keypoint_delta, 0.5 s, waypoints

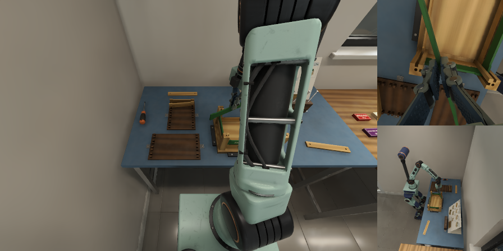R 219 492 502, 0 100 0, 47 0 -88, 5. Base. Head 0 53. Camera 688, 0 79 61, 100 0 0

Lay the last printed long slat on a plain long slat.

R597506544512500500490500504 B500500500
